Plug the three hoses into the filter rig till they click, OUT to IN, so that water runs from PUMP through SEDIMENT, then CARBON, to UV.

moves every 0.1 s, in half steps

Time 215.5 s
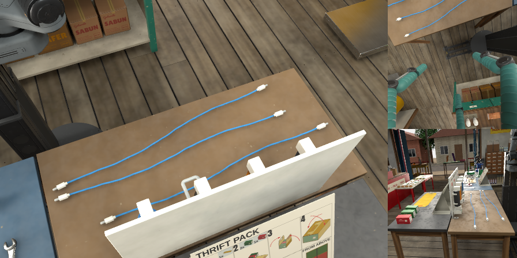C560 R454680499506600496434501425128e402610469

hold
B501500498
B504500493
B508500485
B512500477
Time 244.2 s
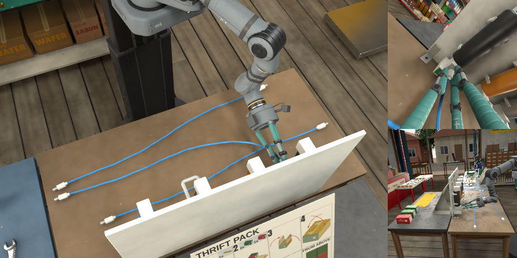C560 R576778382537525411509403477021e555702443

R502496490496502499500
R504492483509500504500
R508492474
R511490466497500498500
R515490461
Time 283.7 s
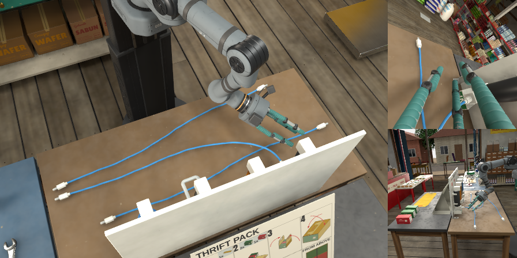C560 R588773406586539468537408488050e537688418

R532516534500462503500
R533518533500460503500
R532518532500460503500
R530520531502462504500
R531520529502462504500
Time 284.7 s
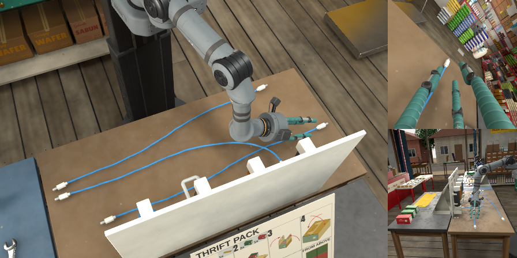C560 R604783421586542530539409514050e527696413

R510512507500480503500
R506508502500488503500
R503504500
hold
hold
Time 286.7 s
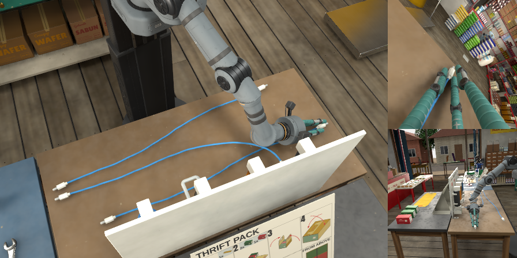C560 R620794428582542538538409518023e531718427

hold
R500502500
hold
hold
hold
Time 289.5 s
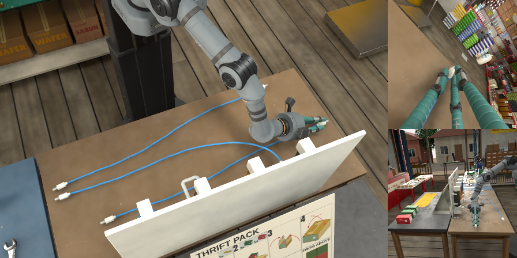C560 R619790430584542534538409517021e534708424

R476424532503516500500e513388502
R468416536503518500500
R463412533501520498500
R457412526501522498500
R451414517503524500500
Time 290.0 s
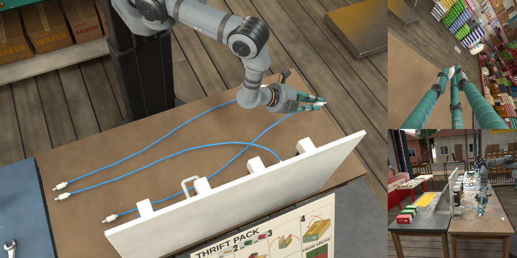C560 R609767438589542517541409509021e537677428

R447414509504526498500
R441418500502528497500
R436424490501528498500
R432430479501530498500
R430436471502530497500
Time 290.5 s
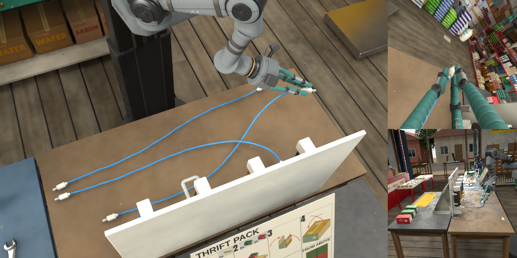C560 R591745436590543493543410498021e533656438

R427442461501530496500
R426450456500532497500
R424456447501532498500e413456537
R423462442501532498500e390454536
R417466440501532498500
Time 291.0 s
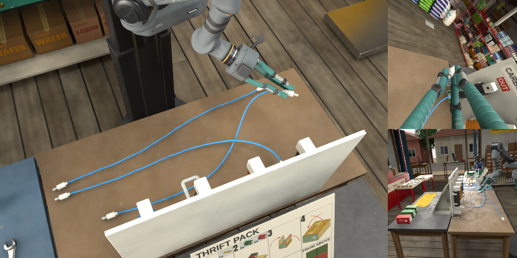C560 R570732423585542467539409486021e515643445

R421472435503532500500
R431480428501532498500
R430484422500534500500
R427486423500536500500
R430490422500536500500
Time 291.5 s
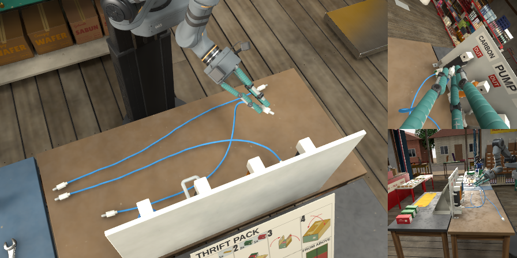C560 R549726404571542443532409474021e502637444

R440498422500536500500
R450500424500538500500
R458502431500538500500
R466504440500536500500
R479506449500532500500
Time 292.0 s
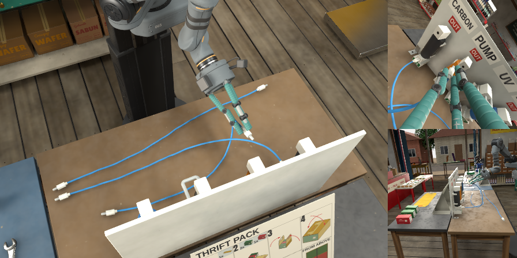C560 R536726384548542423522409464021e501637441

R490506459500528500500
R495504472500522500500
R498504486500514500500
hold
hold
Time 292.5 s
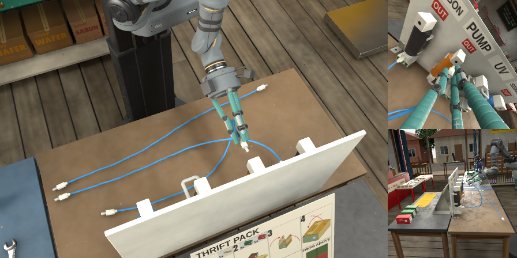C560 R534727378534542416515409461021e506638441

hold
hold
hold
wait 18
R502500490
R505500479
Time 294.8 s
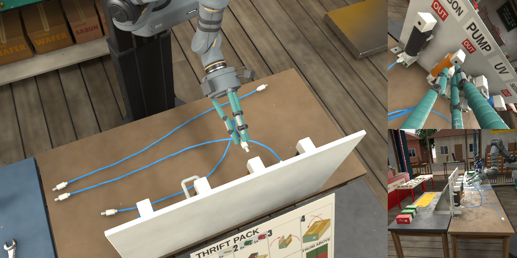C560 R534727377534541416515409461021e506638441

R509500472502502501500
R511500471
R509500472
R506500480
R504498488
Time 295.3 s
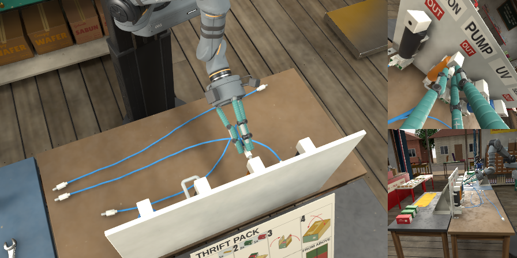C560 R537728370533543416516410460021e505638436

R501498491
hold
hold
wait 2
R504498488
R505498482497498500500
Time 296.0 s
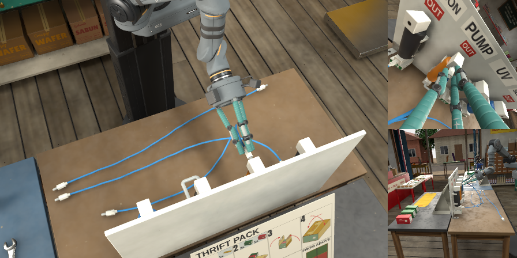C560 R537728370533543416516410460021e505638436

R506498480
R505498482
R508498479497500498500
R509496472495502497500
R511496471
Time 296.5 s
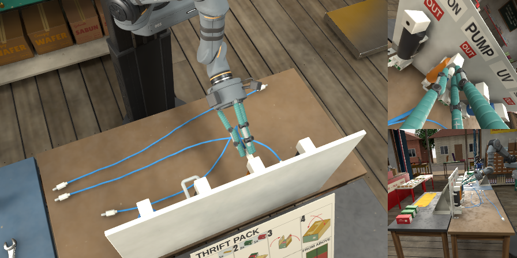C560 R538727368534543416516410461021e504638434

R511498471494500498500
R508496474
R509498472
hold
R508500474
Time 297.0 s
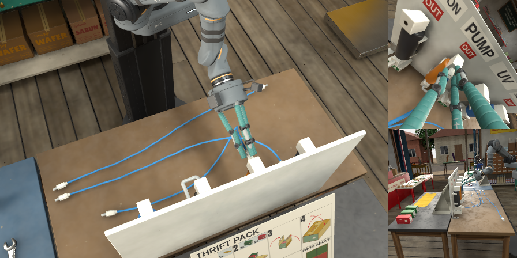C560 R539728367534543416517409461021e504639433

R503498485497502498500
R499498494500502497500
R497498500501500498500
R495498507
hold
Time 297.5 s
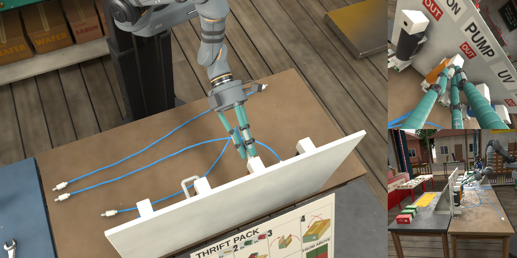C560 R539728367535543416516410461020e504639434

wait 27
R495498507
hold
hold
hold
hold
hold
R498498503
R498496499502502501515
hold
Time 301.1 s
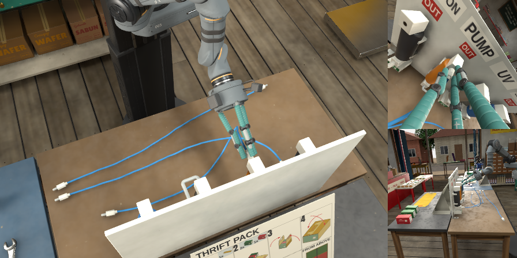C560 R539727366534543416516410460025e504638434

hold
hold
hold
R499494504
R496486512
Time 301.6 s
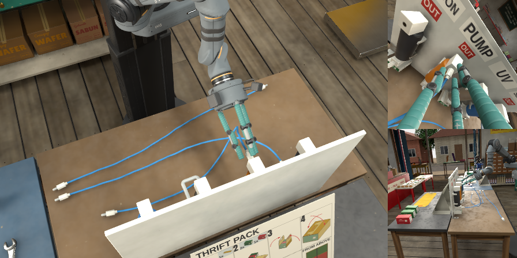C560 R538727367534543416516410460036e504638434

R491476523
R484470533500504500514
R476470544498510499500e490472546
R470476554499518502500e495480560
R457492558500528500500
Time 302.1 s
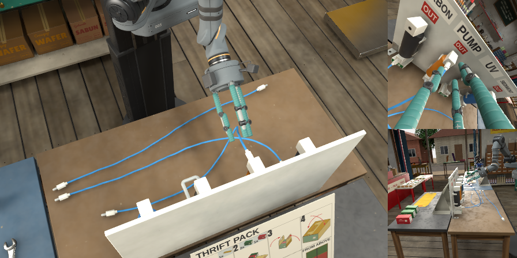C560 R532719378525543413512410459050e501631445

R447508558500534500500
R441524549499536502500
R438534537499538502500
R430546524500540500500
R425552513500540500500
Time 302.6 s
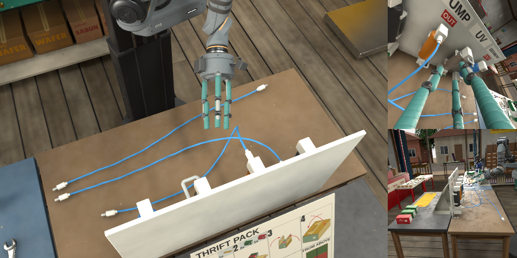C560 R515727389496542409498409458050e512636456

R423560502502540501500
R421564494502540501500
R421568484500538500500
R418572477500538500500
R420572471502538501500
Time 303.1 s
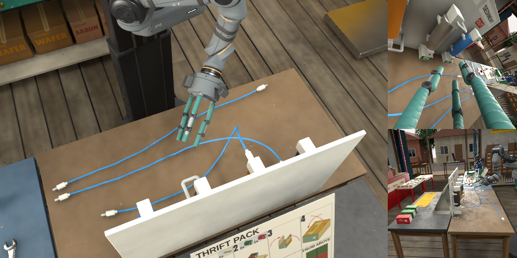C560 R493745385463541417483409462050e521654448

R425572465503538500500
R430572461501536498500
R432570458501534498500
R433570453501534498500
R437568451501534498500
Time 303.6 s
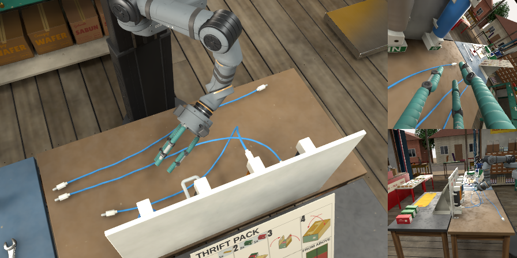C560 R474765374437542435471409470050e518673426

R442566450501536498500
R449562447500536500500
R459554447498534499500
R467548450500534497500e455572459
R473538455500530497500
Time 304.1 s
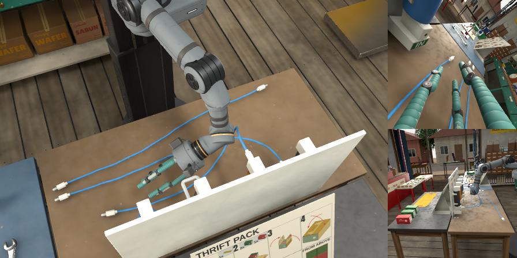C560 R462780360418542461463409482050e508694409

R479530464500526497500
R489518473498518499500
R498510482500508500500
R501504491500502500500
hold
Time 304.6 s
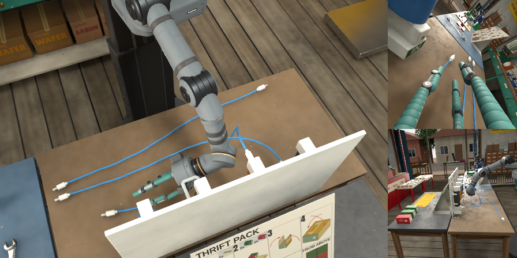C560 R460784355413542472460409487050e504707406

hold
hold
hold
R487498494498498499495
R470500487
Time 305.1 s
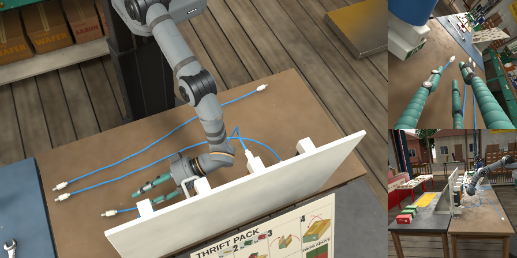C560 R458784354414542471460409487048e503706405

R447502478501496498500
R432502472500494500489
R427510471
R433518473
R447524478500498500500
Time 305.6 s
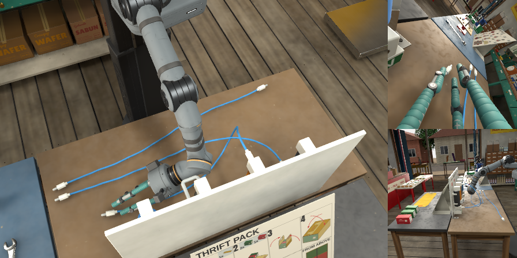C560 R440787347415542469460409486034e491707401

R460528484
R475526490
R486522493
R492518494
R494512498
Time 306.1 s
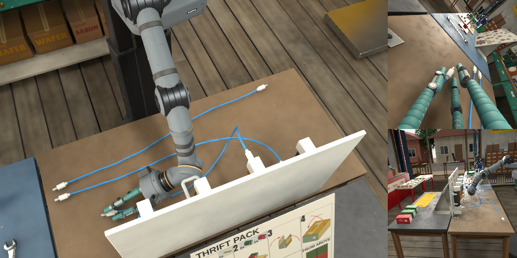C560 R435793345415542469461409485034e485715403

R498508499
R501504498498498499466
R500504500
R500504500501500498500
hold
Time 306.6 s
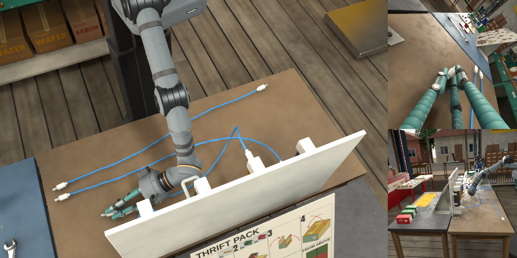C560 R435794345415543468460410485023e485716403

hold
hold
hold
hold
hold
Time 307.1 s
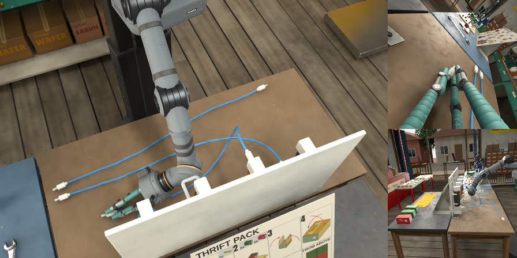C560 R435794345415543468460410485021e485716403

hold
R500500500
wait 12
R500498500500496500500
R500494503500492500500e490478498
R499486504500484500500
R499478509502476501500
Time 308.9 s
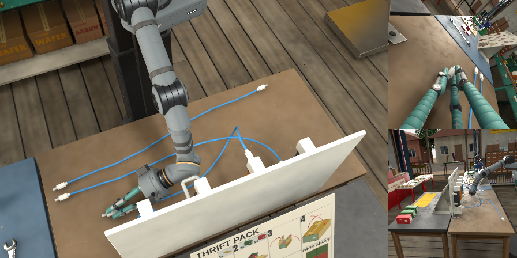C560 R435792346418542462461409483021e483711402

R502474511503470500500
R505474513503468500500
R508474513503466500500
R511474512503466500500
R512476514502466501500
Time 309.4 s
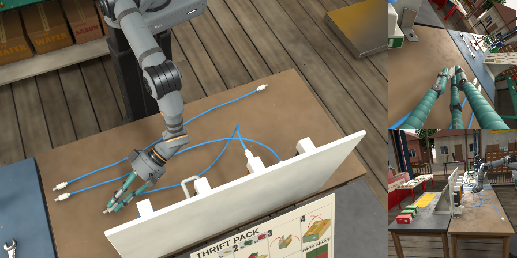C560 R437785349434544439468410470021e479695405

R515478513502464501500
R519480511502464501500
R520482509503464500500
R521484508503464500500
R523486506503464500500
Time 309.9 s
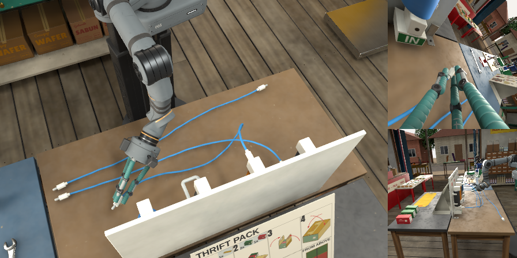C560 R442780352458546422480411459021e473687411

R525486506502464501500
R525488503500464500500
R526490501500462500500
R526492498503462500500
R525494496503462500500
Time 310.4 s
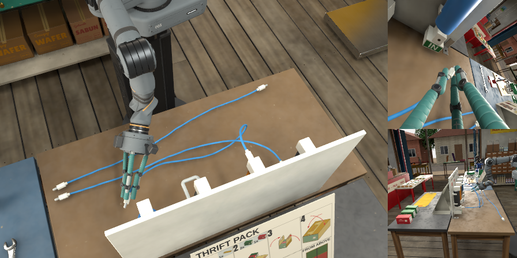C560 R449777354487548413495412453021e461683412

R525496493501462498500
R524498490501464498500
R524498487503464500500
R521500483502462501500
R518502481502462501500
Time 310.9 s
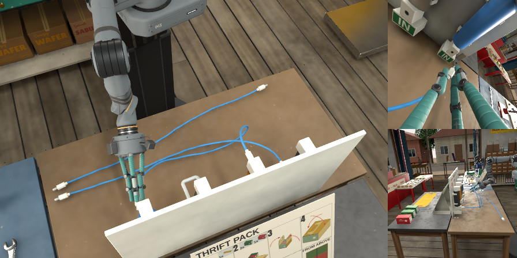C560 R457776351517549415511413452021e445682410

R515504481501466498500
R513504482503472500500
R507502486502480501500
R502500490500488500500
R501500496500494500500
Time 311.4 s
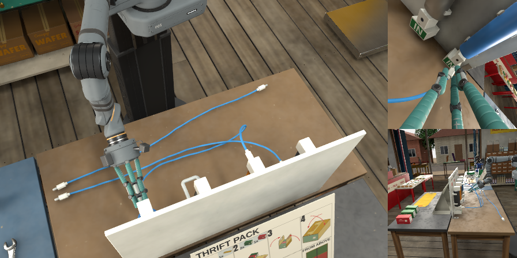C560 R460777348536550421521413455021e433682408

hold
hold
hold
hold
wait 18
R503500492
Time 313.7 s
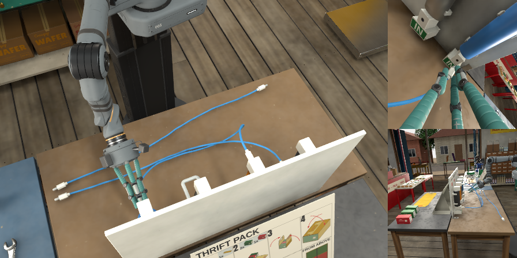C560 R460777347536550421521413455021e433682408

R507500486
R513502478502500501500
R517502473503500502500
R514500476
R511498481
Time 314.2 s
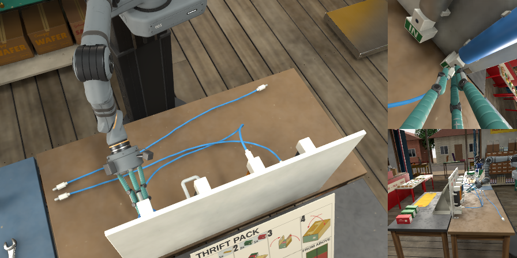C560 R464778341536552422522414453021e436681406

R506498485
R505500486
R504500491
R503500492500500500500
hold
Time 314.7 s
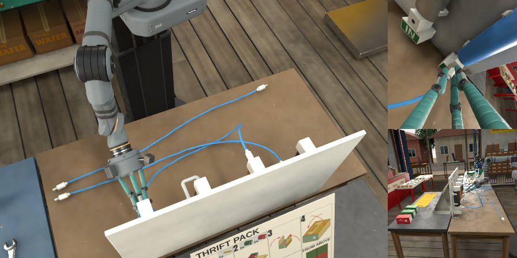C560 R464778339536552423522415453021e437681405

hold
hold
R503498495
R506498492498502499500
R507498486498508499500
R510498482497510500500
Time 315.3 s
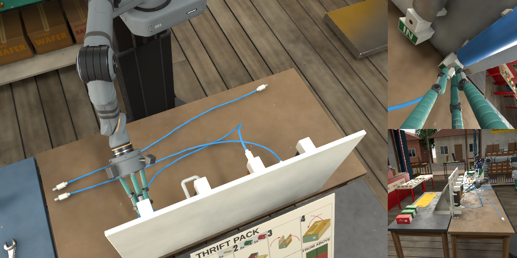C560 R465778338533552421520415452021e439681405

R508498481497506500500
R508496481
R510494475494500498500
R512494469
R513494468
